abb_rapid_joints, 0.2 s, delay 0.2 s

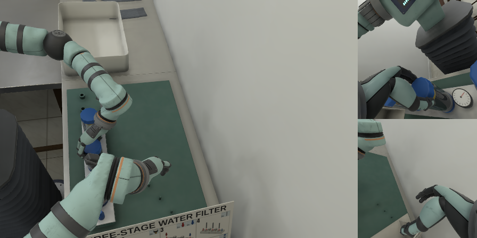R joints 82 79 -61 96 116 -75 32, 537 -280 361, 0 0 -100, 89 46 0, 66, tips 13 0 105, 18 79 105, 3 78 105. L joints 80 16 -65 67 145 -106 -50, 402 -71 184, 0 0 -100, 84 54 0, 48, tips 22 -9 104, 16 -71 105, 3 -69 105. Torso joints 339. Base. Camera 462 -525 985, 25 53 -81, 96 -24 14
T_ROB_R: MoveAbsJ [81.5,78.7,-60.7,95.6,115.9,-75.3,31.7], vmax, fine, tool0;
T_ROB_R: g_MoveTo 66.2;
T_ROB_R: Set_thumb [12.5,-0.1,104.5];
T_ROB_R: Set_index [17.9,79.0,105.4];
T_ROB_R: Set_middle [3.4,78.4,105.2];
T_ROB_L: MoveAbsJ [79.6,15.9,-65.4,67.1,145.5,-105.6,-49.9], vmax, fine, tool0;
T_ROB_L: g_MoveTo 48.5;
T_ROB_L: Set_thumb [22.3,-8.9,104.2];
T_ROB_L: Set_index [15.9,-70.5,105.1];
T_ROB_L: Set_middle [2.9,-69.4,105.0];
Set_torso [339.1];
Set_base [0.0,0.0,0.0];

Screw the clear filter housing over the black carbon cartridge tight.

T_ROB_R: MoveAbsJ [81.4,78.7,-60.7,95.4,116.0,-75.2,31.5], vmax, fine, tool0;
T_ROB_R: g_MoveTo 66.5;
T_ROB_R: Set_thumb [12.6,-0.9,104.4];
T_ROB_R: Set_index [17.9,79.2,105.3];
T_ROB_R: Set_middle [3.3,79.0,105.2];
T_ROB_L: MoveAbsJ [79.1,16.5,-65.2,68.3,144.2,-103.6,-48.5], vmax, fine, tool0;
T_ROB_L: g_MoveTo 33.5;
T_ROB_L: Set_thumb [4.7,-34.9,98.2];
T_ROB_L: Set_index [18.1,-54.6,103.1];
T_ROB_L: Set_middle [4.4,-63.0,103.3];
Set_base [0.0,-0.1,0.0];
